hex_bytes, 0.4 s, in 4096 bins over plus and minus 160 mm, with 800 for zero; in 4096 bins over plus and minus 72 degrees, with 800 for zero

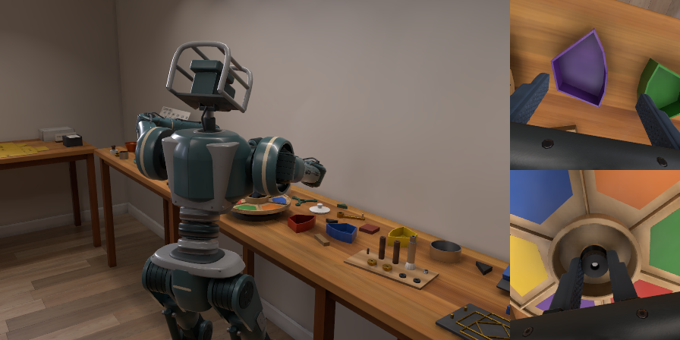R 9 588 1869, 0 100 0, -34 0 -94, 28. L -189 557 2042, 0 100 0, -59 0 81, 101. Base. Camera 1530, 0 25 97, 100 0 0

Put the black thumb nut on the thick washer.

8007FF8007FA7FC855FFF80080080080080080015C800800800
